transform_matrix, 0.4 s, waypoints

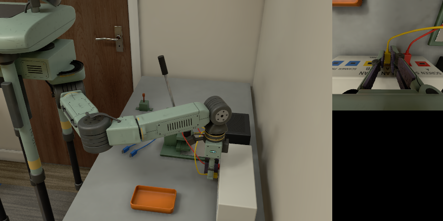R 777 -159 62, -2 0 -100, -1 100 0, 14. Base. Camera 783 -1019 815, -15 84 -51, 98 18 -1
matrix: -1.000 -0.010 -0.015 0.777 -0.010 1.000 -0.005 -0.159 0.015 -0.005 -1.000 0.062; gripper: 0.014
base: 0.000 0.000 0.000

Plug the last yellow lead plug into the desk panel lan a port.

matrix: -1.000 -0.009 0.004 0.789 -0.009 1.000 -0.004 -0.159 -0.004 -0.004 -1.000 0.062; gripper: 0.000
